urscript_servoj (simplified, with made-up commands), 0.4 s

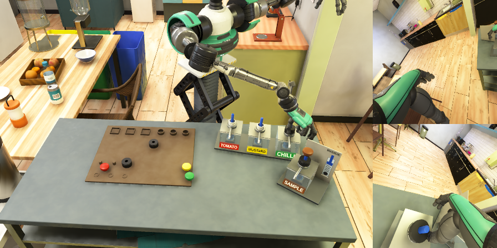R joints 100 28 -116 71 89 -37 28, 645 -106 133, -2 2 -100, 93 36 -1, 66, tips 9 9 124, 24 90 125, 6 90 125, -10 40 66, -21 39 60. L joints 110 86 -61 108 92 -100 22, 382 398 464, 0 0 -100, -100 0 0, 96, tips 15 12 123, 21 -106 124, 4 -106 125, -13 -107 122, -28 -104 102. Torso joints 338. Base. Camera 1084 -1079 985, -59 49 -64, 65 76 -1
right: servoj([1.7505, 0.4877, -2.0219, 1.2320, 1.5513, -0.6530, 0.4859])
right: rq_move(79)
right: set_thumb([0.009, 0.009, 0.124])
right: set_index([0.024, 0.090, 0.125])
right: set_middle([0.006, 0.090, 0.125])
right: set_ring([-0.010, 0.040, 0.066])
right: set_little([-0.021, 0.039, 0.060])
left: servoj([1.9258, 1.4990, -1.0700, 1.8934, 1.6039, -1.7399, 0.3925])
left: rq_move(0)
left: set_thumb([0.015, 0.012, 0.123])
left: set_index([0.021, -0.106, 0.124])
left: set_middle([0.004, -0.106, 0.125])
left: set_ring([-0.013, -0.107, 0.122])
left: set_little([-0.028, -0.104, 0.102])
set_torso([0.338])
set_base([0.000, 0.000, 0.0000])

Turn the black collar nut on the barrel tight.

right: servoj([1.7834, 0.4507, -2.0668, 1.3130, 1.4754, -0.6428, 0.6473])
right: rq_move(48)
right: set_thumb([0.015, -0.002, 0.123])
right: set_ring([-0.010, 0.041, 0.065])
right: set_little([-0.022, 0.039, 0.059])
left: servoj([1.9219, 1.4984, -1.0734, 1.8951, 1.6012, -1.7350, 0.3939])
set_torso([0.339])
set_base([0.000, 0.000, 0.0008])
